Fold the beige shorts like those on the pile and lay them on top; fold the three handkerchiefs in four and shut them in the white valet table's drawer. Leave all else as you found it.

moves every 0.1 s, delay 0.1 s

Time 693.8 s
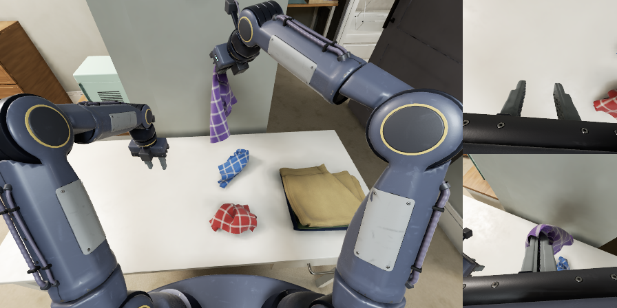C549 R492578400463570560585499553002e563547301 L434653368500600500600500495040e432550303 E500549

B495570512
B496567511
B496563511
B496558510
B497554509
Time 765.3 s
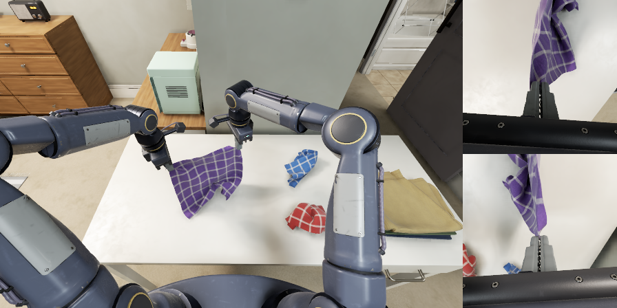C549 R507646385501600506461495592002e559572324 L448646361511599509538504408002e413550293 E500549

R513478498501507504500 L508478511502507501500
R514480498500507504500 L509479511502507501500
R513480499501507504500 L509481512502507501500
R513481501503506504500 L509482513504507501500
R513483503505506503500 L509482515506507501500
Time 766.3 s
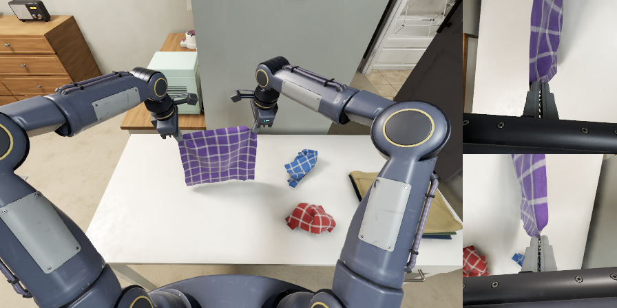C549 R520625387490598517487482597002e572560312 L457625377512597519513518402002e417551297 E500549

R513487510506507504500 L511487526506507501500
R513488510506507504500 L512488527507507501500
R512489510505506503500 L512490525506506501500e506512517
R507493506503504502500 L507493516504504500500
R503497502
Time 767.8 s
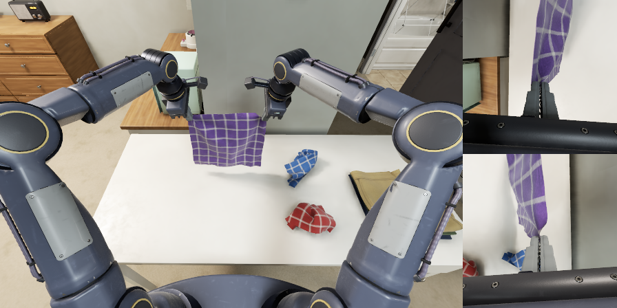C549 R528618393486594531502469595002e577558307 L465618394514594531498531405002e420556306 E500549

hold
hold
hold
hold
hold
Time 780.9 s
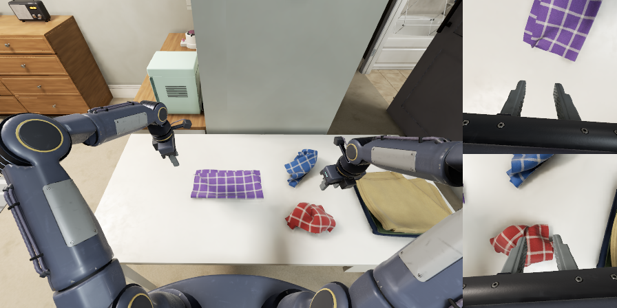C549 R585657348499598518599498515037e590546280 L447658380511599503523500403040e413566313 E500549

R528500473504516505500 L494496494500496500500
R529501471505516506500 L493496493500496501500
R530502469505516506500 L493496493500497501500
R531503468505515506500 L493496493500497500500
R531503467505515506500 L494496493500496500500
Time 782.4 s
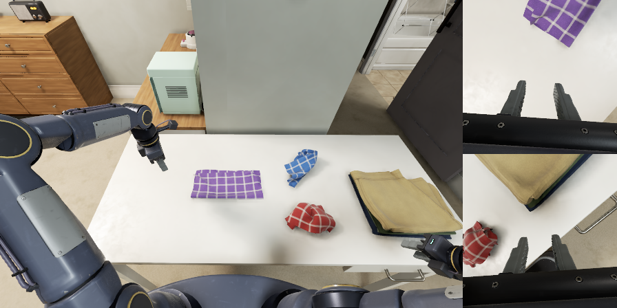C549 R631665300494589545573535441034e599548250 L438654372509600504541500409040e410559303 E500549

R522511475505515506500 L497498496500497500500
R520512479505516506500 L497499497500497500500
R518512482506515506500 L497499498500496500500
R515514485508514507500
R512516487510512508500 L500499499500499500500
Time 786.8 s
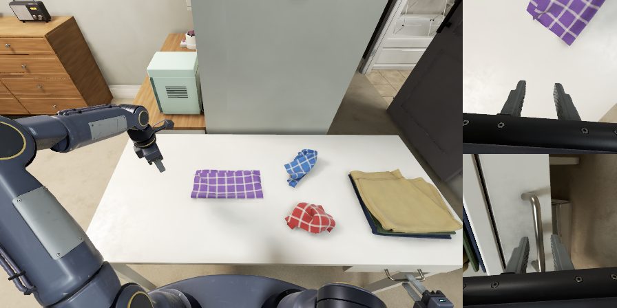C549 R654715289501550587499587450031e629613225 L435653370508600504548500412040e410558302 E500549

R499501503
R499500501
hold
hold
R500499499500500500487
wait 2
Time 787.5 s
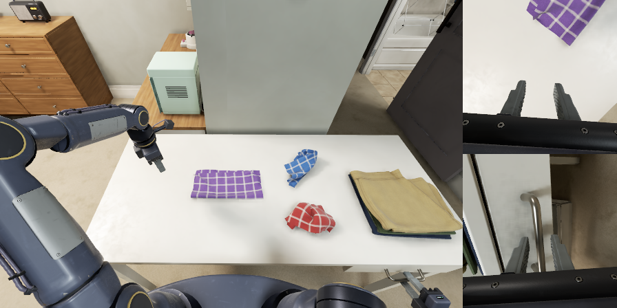C549 R654716291501550587499587450031e629614226 L436653370508600504548500412040e410558302 E500549

hold
hold
hold
R499499499500500500495
hold
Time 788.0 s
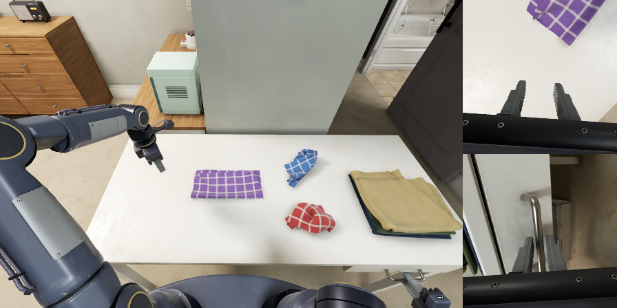C549 R654716291501550587499587450018e629613226 L435653370508600504548500412040e410558302 E500549

R499499499500500500487
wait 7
R499500498
R499500496
R499500493
R499500491
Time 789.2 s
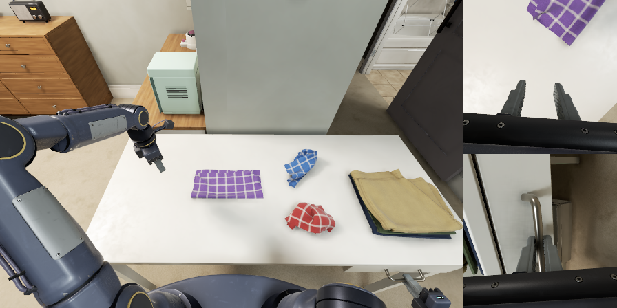C549 R654716291501550587499587450011e629613226 L436653370508600504548500412040e410558302 E500549

R499500491
R499500491
R499500491
R499500491
R499500493
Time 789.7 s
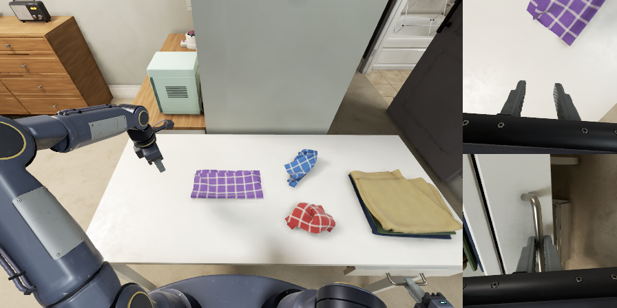C549 R654716288501550587499587450011e628613224 L436653370508600504548500412040e410558302 E500549

hold
hold
hold
R499500493
R499500486
R499500480
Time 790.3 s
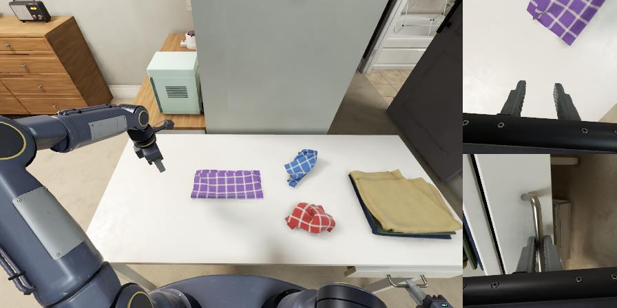C549 R654716286501550587500587450011e628613224 L436653370508600504548500412040e410558302 E500549

R499500479
R499500479
R499500479
R499500479
R499500479
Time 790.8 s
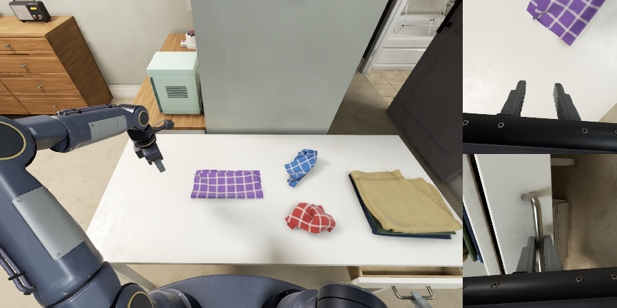C549 R654716277501549587500587451011e627613220 L436653370508600504548500412040e410558302 E500549

R499500478
R499500478
R499500479
R499500479
R499500479
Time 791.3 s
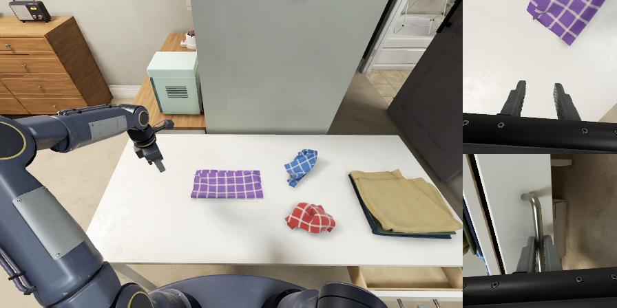C549 R653716268501549587500587451011e625614216 L436653370508600504548500412040e410558302 E500549

R499500479
R499500479
R499500478
R499500479
R499500479
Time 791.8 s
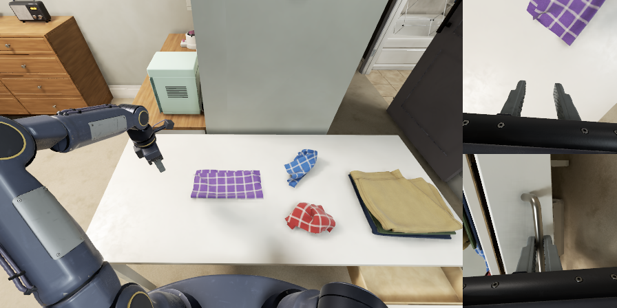C549 R653716258501549587500587451011e623615213 L436653370508600504548500412040e410558302 E500549

R499500479
R499500478
R499500478
R499500479
R499500479
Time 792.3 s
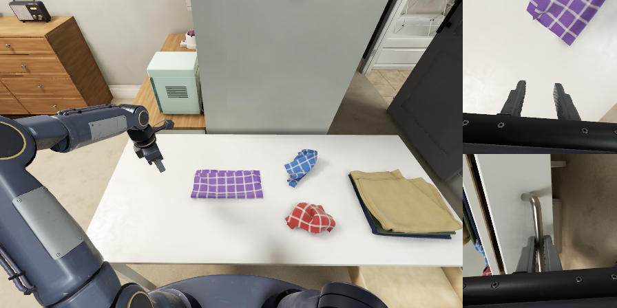C549 R653716250501549587500587451011e621616210 L436653370508600504548500412040e410558302 E500549

R499500479
R499500483
R499500490
hold
hold
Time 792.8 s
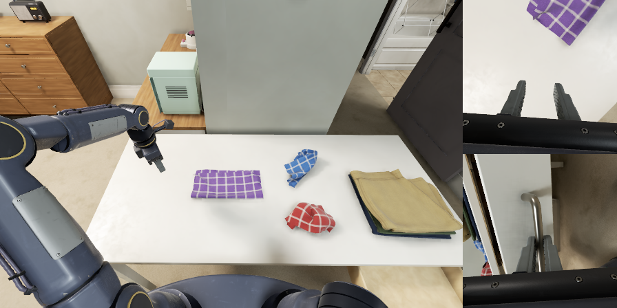C549 R653716242501549587500587451011e620618207 L436653370508600504548500412040e410558302 E500549

hold
R499500496
R499500493
R498500491e501498503
R498500491499501500500e502499503
R498500492e502500503
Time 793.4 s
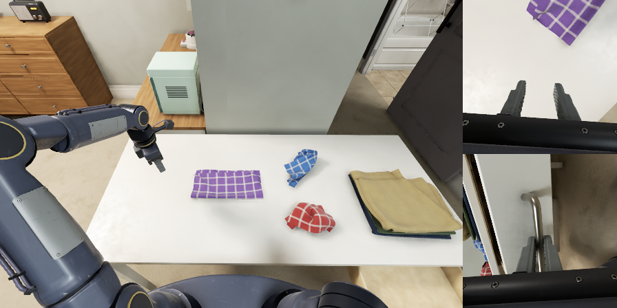C549 R653716240501549587500587451011e620618207 L435653370508600504548500412040e410558302 E500549

R498500491e501499503
R498500491e501502501
R498500492e500500501
R498500492e501501502
R498499492e501500502
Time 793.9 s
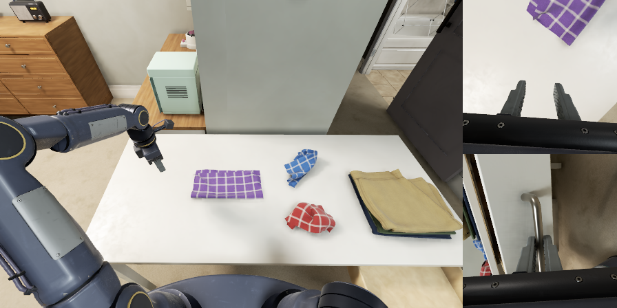C549 R653716236501550587500587450011e621619209 L435653370508600504548500412040e410557302 E500549

R498499492
R498499491
R498499491
R498499491
R498499491
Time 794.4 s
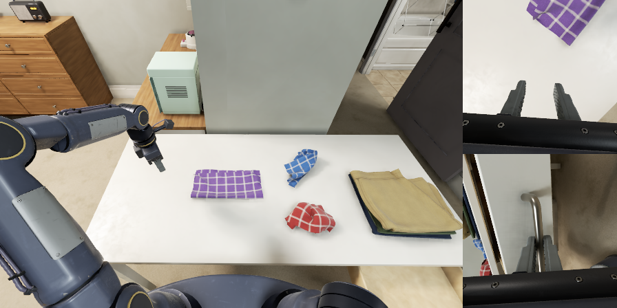C549 R653715233501550587500587450011e621620209 L435652370508600504548500412040e410557302 E500549

R498499491
R498499491
R498499491
R498499491
R498499491
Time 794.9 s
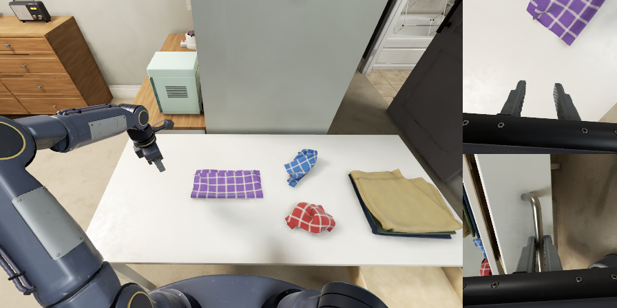C549 R653715230501550587500587450011e620621207 L435652370508600504548500412040e410557302 E500549

R498499491
R498499491
R498499491
R498499491
R498499491
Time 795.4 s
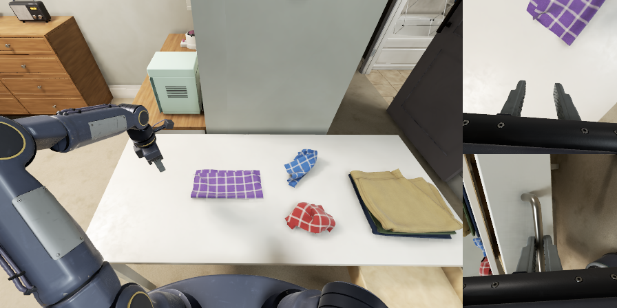C549 R653715227501550587500587450011e619622206 L435652370508600504548500412040e410557302 E500549

R498499492
R498499492
R498499491
R498499491
R498499491
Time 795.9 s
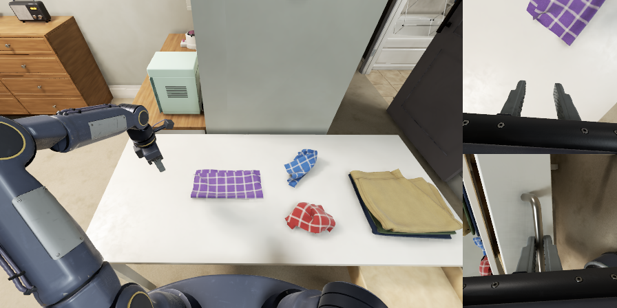C549 R653715224501550587500587450011e618624205 L435652370508600504548500412040e410557302 E500549

R498499491
R498499491
R498499491
R498499491
R498499491
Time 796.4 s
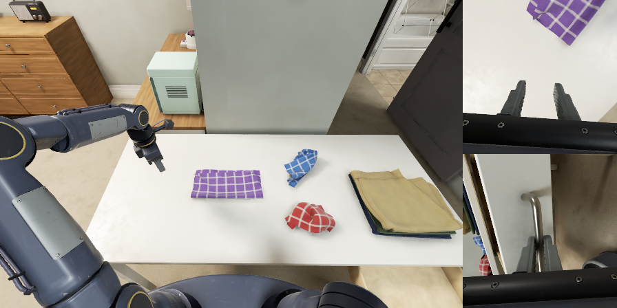C549 R653715221501550587500587450011e617625204 L435652370508600504548500412040e410557302 E500549

R498499492
R498499492499501500500
R498499492
R498499491
R498499491
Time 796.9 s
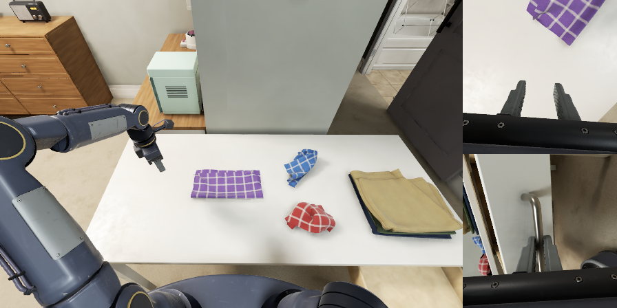C549 R653715218502550587499587450011e616626203 L435652370508600504548500412040e410557302 E500549

R498499491
R498499491
R498499489
R499499499500500500500
hold
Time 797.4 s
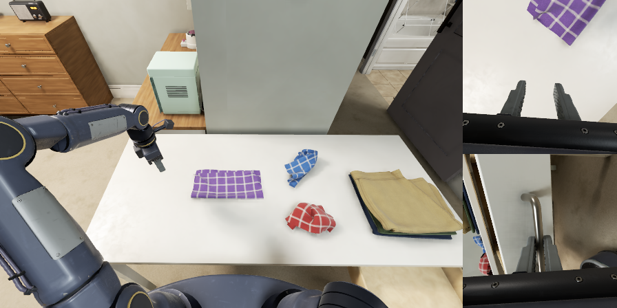C549 R653715216502550587500587450011e615628202 L436653370508600504548500412040e410557301 E500549

hold
hold
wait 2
R498499498499500500511
hold
hold
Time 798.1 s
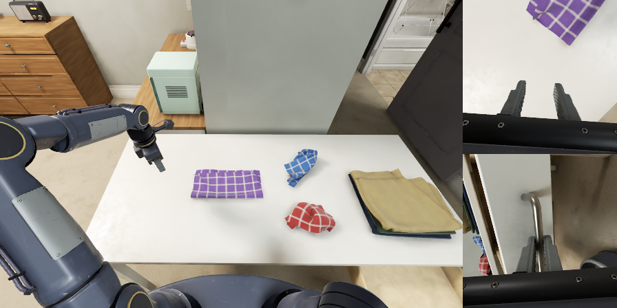C549 R653715217502550587500587450011e615627202 L435652370508600504548500412040e410557302 E500549

hold
R498499499
hold
hold
hold
R500499500500501500508
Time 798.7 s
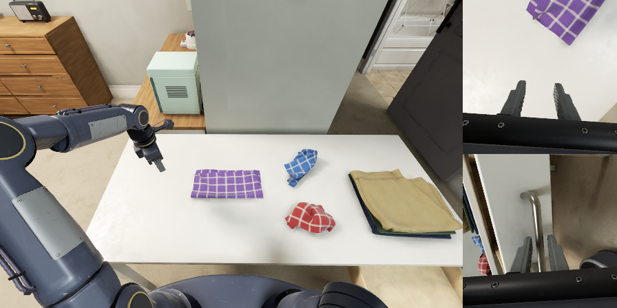C549 R652715216502550586500586450022e615627202 L436652370508600504548500412040e410557302 E500549

hold
R499499500500500500500
hold
R500498497
R500493485
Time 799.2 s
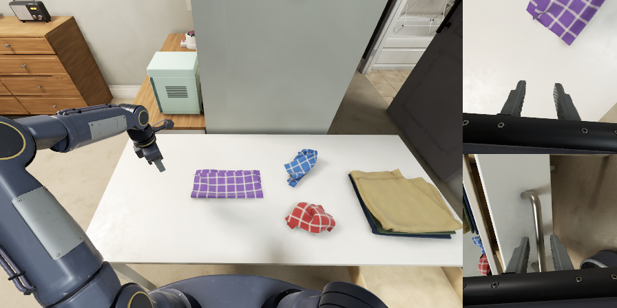C549 R652715216502551586499586449030e615626202 L436652370508600504548500412040e410557302 E500549

R499488476
R498483480498500500500
R497480492496499500503
R496476499493499500500e512460511
R495473502492499500500e516457520
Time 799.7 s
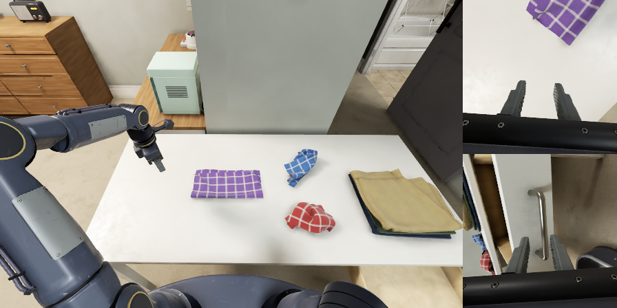C548 R652708209501554584499584446030e614622200 L436652370508600504548500412040e410557302 E500549

R495470503492499499500e516456528
R495469504492499499505e513459528
R495468505492499499500e510460529
R494470506492499500500e508464531
R494474506491499500500
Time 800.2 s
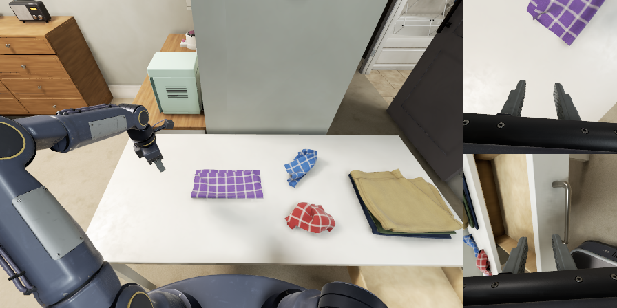C549 R649692211501566575501575434035e622599213 L436652370508600504548500412040e410557302 E500549

R494477506491498499507
R492479507491496499500
R492480509490495499505
R492481511490495500500
R491481512490495500505
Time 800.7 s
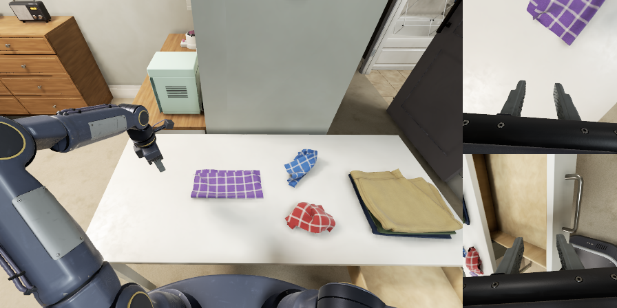C549 R646680215499579562506562422047e621581227 L436652370508600504548500412040e410557302 E500549

R491481514490495500500
R491482515490495500504
R491483518490495500500
R490483519490495499505
R490484520490495499500
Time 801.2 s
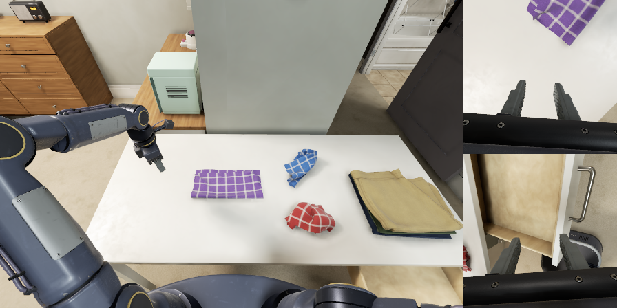C549 R641671224495589546514546412061e615565241 L436652370508600504548500412040e410557302 E500549

R489484522490495500505
R489485524490495500500
R489486525490495499505
R489486526490495499500
R488487527490495500505
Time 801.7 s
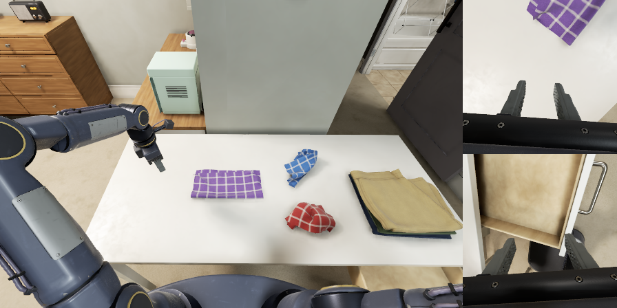C549 R636663236493596528522529407071e602550253 L436653370508600504548500412040e410557302 E500549

R488489529490495500500
R488490529490495500504
R488491530490495500500
R489492528491496499500
R493496518495498499500
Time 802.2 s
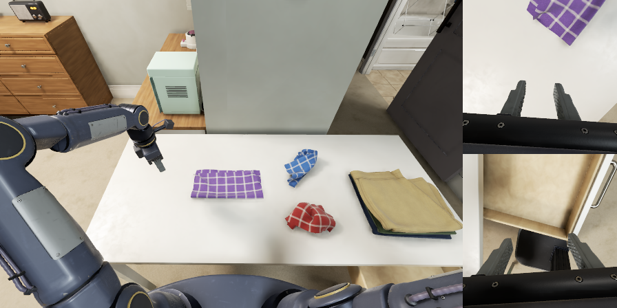C549 R630658252491599508531511406080e587540256 L436653370508600504548500412040e410557302 E500549

hold
hold
hold
R500499499
R498498503500498500497
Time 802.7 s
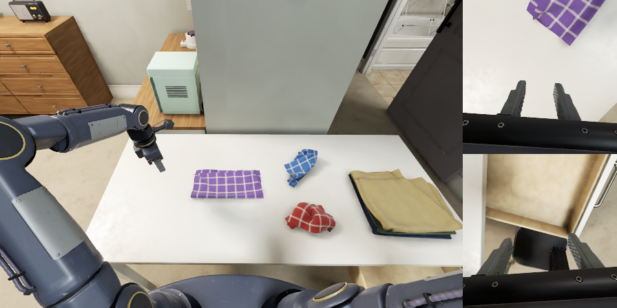C549 R629657255492600505532508406080e584539256 L436653370508600504548500412040e410557302 E500549

R490496519500494500497
R482494535500491499500
R478493542500489498500
R478493541501489498496
R477494541501488498500
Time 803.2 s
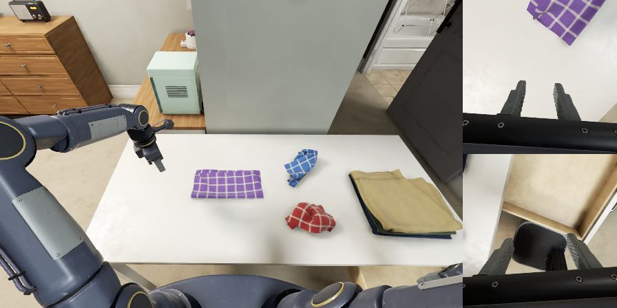C549 R622655270493600504545507411073e579537253 L436653370508600504548500412040e410557302 E500549

R477495540501489498500
R475496540501489498500
R475496538501489498495
R474497538500488498500
R474498537500488498500
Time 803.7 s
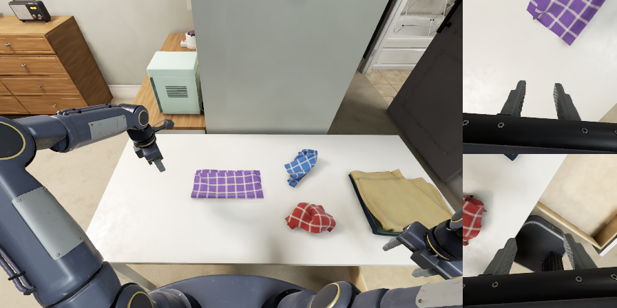C549 R610653291497600504562505422068e576536251 L436653370508600504548500412040e410557301 E500549

R473498536501489498500
R472498536501489498496
R473498534501489498500
R472499533501488498497
R471499532501488498500
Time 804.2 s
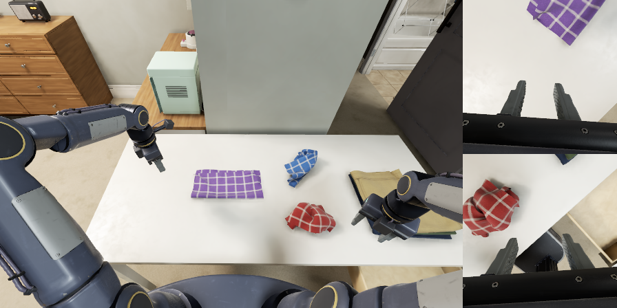C549 R595652311500600504578502437061e580537255 L436653370508600504548500412040e410557301 E500549

R471499531501489498500
R470499530501490499500
R469500528500491500500
R467501528500492500500
R465502528501493500497
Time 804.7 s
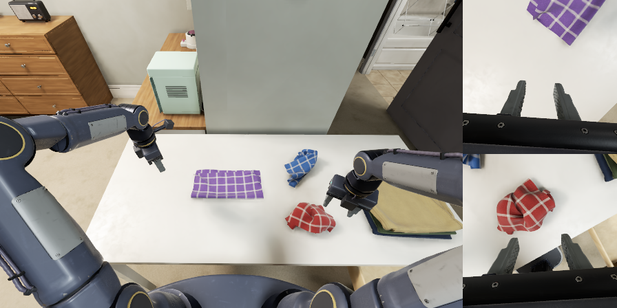C549 R581652326502600504587500452061e583540266 L436653370508600504548500412040e410557301 E500549

R463503527501494500500
R461503526501494500495
R460504526501493500500
R459505525501493500500
R459506523501493500500e491512533
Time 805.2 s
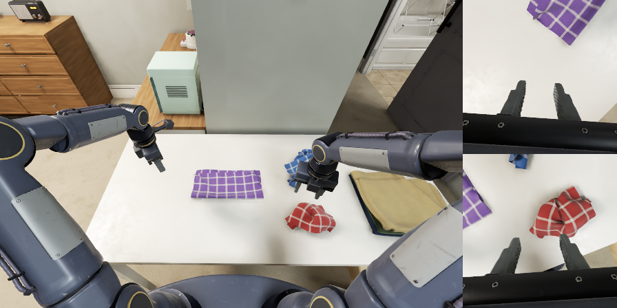C549 R559654342502600505593500464056e582544283 L436653370508600504548500412040e410557301 E500549

R458507523501493500500
R457509523501493501500
R458509522501493500497
R458510521501493500500
R458510521501493500500
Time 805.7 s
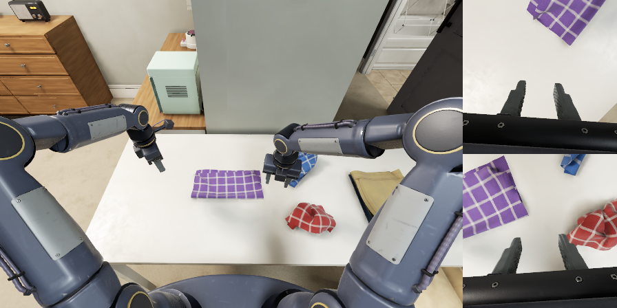C549 R537659355501600506597500476053e575551300 L436653370508600504548500412040e410557301 E500549

R460511520502494500500
R460512520502493500500
R463512519501493501500
R465513518501493501497e479522524
R466514518501494500500e478524522
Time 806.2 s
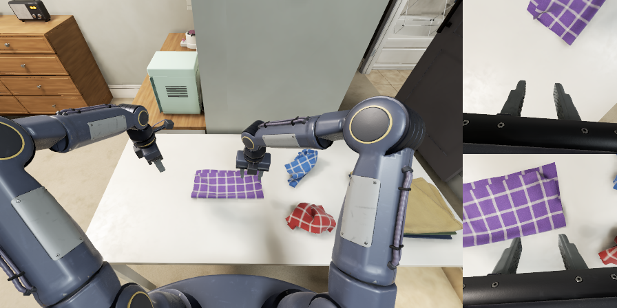C549 R516665366500600508599501488053e562560315 L436653370508600504548500412040e410557301 E500549

R467516517501495500500
R469522516501495500500
R472528515501496500500
R474534514500497501500
R476534512500497501500
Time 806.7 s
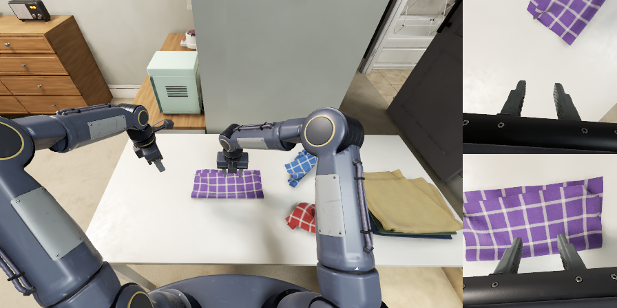C549 R500677375500600508600500497050e549573325 L436652370508600504548500412040e410557301 E500549

R486521506
hold
hold
hold
hold
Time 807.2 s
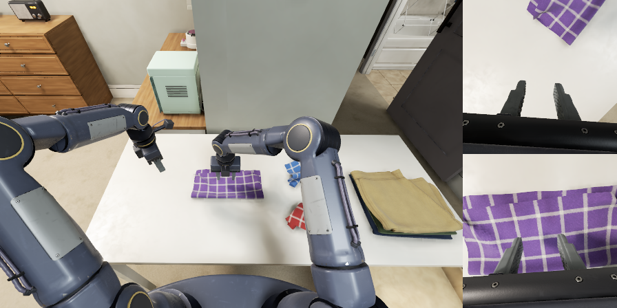C549 R494685378499600508600501499050e542581329 L436652370508600504548500412040e410557301 E500549

R501500500
R503505501
R505511502501500499500
R504515501
R501514500
R501509499
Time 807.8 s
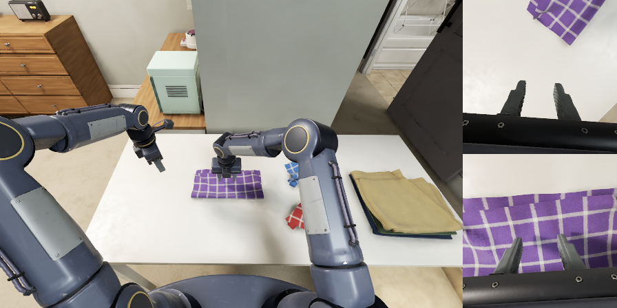C549 R495689379500600509600500499050e542584330 L436652370508600504548500412040e410557301 E500549

hold
hold
hold
R500500499
R500502498500501500500
R501504498
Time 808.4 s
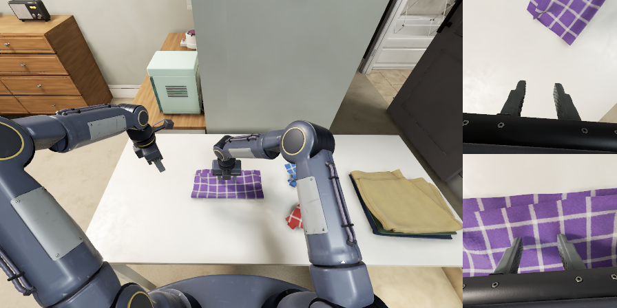C549 R496692379500600509600500499050e541585331 L436652370508600504548500412040e410557301 E500549

R501504499
R501504499
R501504499
R501504499
R501499499
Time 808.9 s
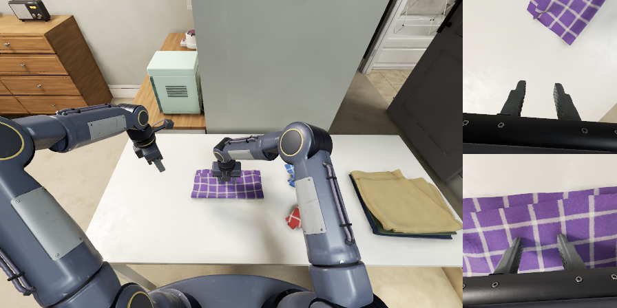C549 R495694378500600509600500498050e541587331 L436652370508600504548500412040e410557301 E500549

hold
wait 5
R501500499
R501502499
R501503499
hold
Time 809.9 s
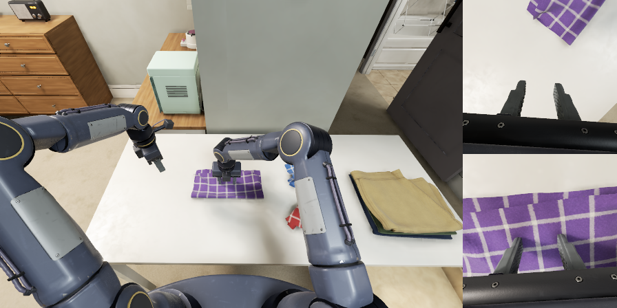C549 R495694379500600509600500498050e540587331 L436652370508600504548500412040e410557301 E500549

R501504499
R501503499500500500494
hold
R501503499500500500493
R501503499500500500504
R501503499500500500495
hold
R501503499500500500494
hold
